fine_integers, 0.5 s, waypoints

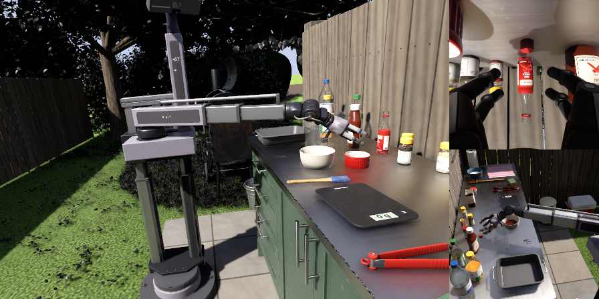R 386 922 85, 1 84 -54, -100 1 0, 68, tips 18 -42 147, 18 42 147, -18 42 147, -18 -42 147. Camera 1397 279 375, -96 7 -27, 9 99 -8
38646,92193,8516,-16104,16230,8722,6784,1842,-4191,14668,1842,4193,14673,-1842,4194,14673,-1842,-4193,14679

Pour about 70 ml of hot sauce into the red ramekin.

38716,98974,8510,-16104,16230,8729,6829,1842,-4201,14669,1842,4284,14658,-1842,4284,14658,-1842,-4313,14658
